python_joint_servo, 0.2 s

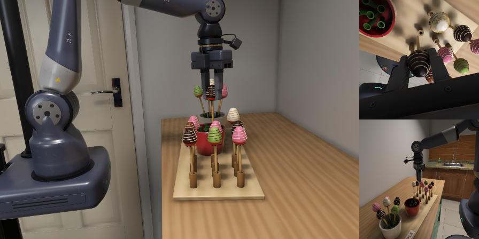R joints 0 22 84 -2 74 -33, 488 -7 226, 1 -4 -100, 56 -83 3, 32. Torso joints 526. Base. Camera 283 -774 371, 13 96 -26, 99 -15 -5
arm.servo_j([-0.001, 0.389, 1.458, -0.037, 1.287, -0.584])
arm.gripper.move(0.032)
torso.move(0.526)
base.move(0.000, 0.000, 0.000)

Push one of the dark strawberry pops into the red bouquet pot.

arm.servo_j([-0.120, 0.381, 1.404, -0.091, 1.356, -0.457])
arm.gripper.move(0.030)
